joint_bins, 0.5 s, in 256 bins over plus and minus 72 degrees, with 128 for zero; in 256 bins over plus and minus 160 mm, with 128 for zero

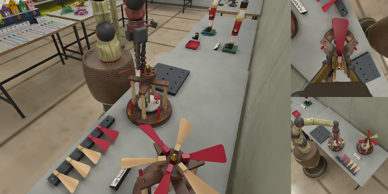R joints 33 -5 24 98 1 64 87, 439 -252 315, 0 3 -100, -87 50 1, 15. Torso joints 194. Base. Camera 814 -846 726, -38 65 -66, 87 48 -3

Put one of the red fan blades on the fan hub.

129 129 130 130 130 124 125 0 128 128 128 128
